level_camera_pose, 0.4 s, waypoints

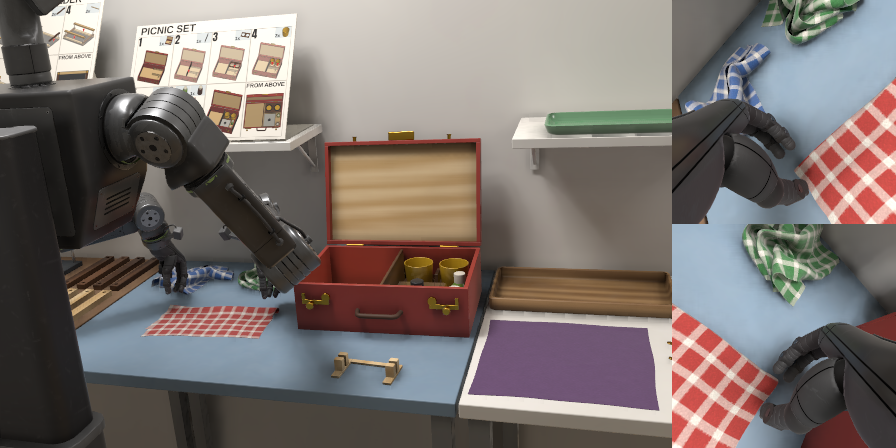R -201 614 1525, -10 95 -30, 29 31 91, 30, tips 12 18 104, 20 60 105, 5 61 105, -8 34 56, -18 33 50. L -427 614 1598, -9 95 -28, -30 -30 -91, 30, tips 12 -18 105, 20 -60 106, 5 -60 105, -8 -34 55, -18 -33 50. Base. Camera 1468, -2 29 96, 100 8 0
R450654631490595470529531591030t500500500i500500500m500500500r500500500l500500500 L393653650491595472470470409030t500500500i500500500m500500500r500500500l500500500 B500500500

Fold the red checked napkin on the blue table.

R450653631t500499500 L394661639494598480470479407030t501500500i500500499l501500499
